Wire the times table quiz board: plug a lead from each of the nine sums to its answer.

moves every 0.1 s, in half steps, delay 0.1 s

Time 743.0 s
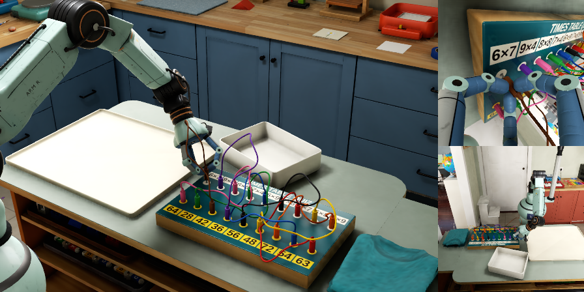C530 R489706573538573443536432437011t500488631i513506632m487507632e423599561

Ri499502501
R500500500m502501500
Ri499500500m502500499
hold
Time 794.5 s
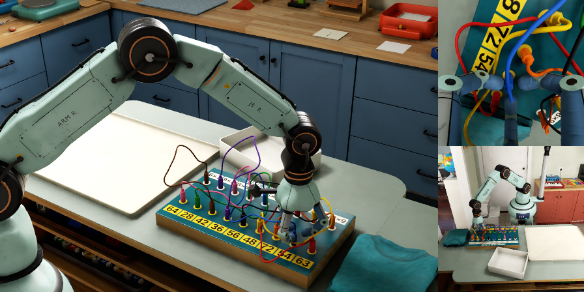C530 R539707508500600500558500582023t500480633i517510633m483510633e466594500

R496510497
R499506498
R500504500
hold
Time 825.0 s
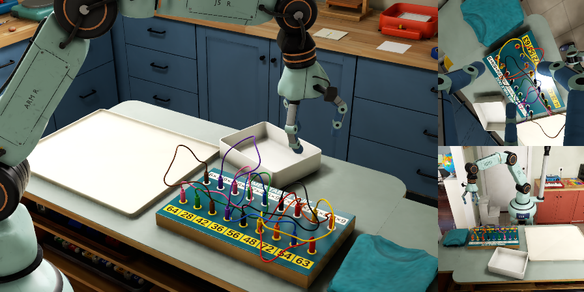C530 R542640501517599499402517509080t500452647i542524647m458524647e444571494

hold
hold
hold
hold
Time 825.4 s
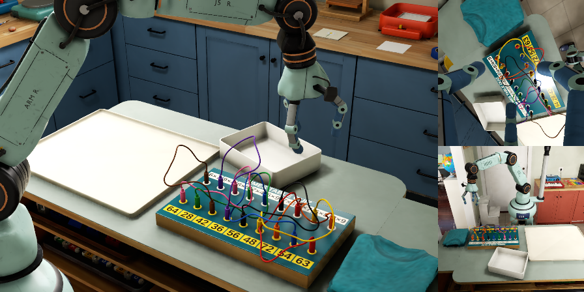C530 R542640501517599499402517509080t500452647i542524647m458524647e444571494

done
